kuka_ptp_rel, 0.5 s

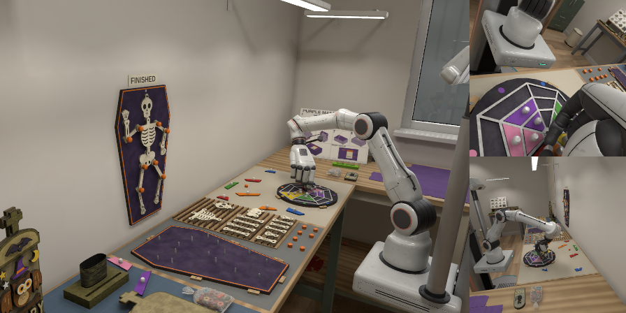R joints 24 35 73 -35 136 155, 538 -176 21, 0 -1 -100, -64 77 0, 0, tips 25 52 154, 26 81 156, 9 64 89, -14 61 79, -31 59 73. Torso joints 306. Base. Camera -105 1407 641, 52 -81 -28, -83 -56 5

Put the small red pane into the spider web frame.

PTP_REL {A1 0.02, A2 0.54, A3 1.11, A4 1.78, A5 -2.80, A6 1.45}
